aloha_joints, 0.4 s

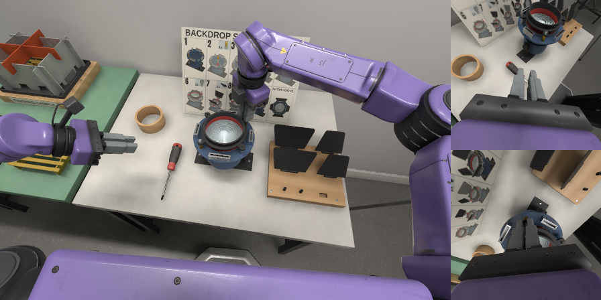R joints 95 19 87 84 60 109 83, 523 -25 946, 0 0 -100, -80 -59 0, 8. L joints 57 113 111 137 123 43 -70, 386 269 964, 40 -66 -64, -86 -51 0, 12. Torso joints 715. Base. Head 4 59. Camera 118 5 1416, 51 4 -86, 8 -100 0
[0.999, 1.970, 1.937, 2.399, 2.139, 0.754, -1.216, 0.13, 1.661, 0.334, 1.522, 1.459, 1.048, 1.900, 1.447, 0.09, 0.715, 0.000, 0.000, 0.000, 0.078, 1.029]

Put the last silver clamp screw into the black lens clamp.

[0.998, 1.968, 1.937, 2.398, 2.138, 0.755, -1.215, 0.13, 1.655, 0.332, 1.520, 1.456, 1.046, 1.893, 1.447, 0.18, 0.715, 0.000, 0.000, 0.000, 0.079, 1.028]
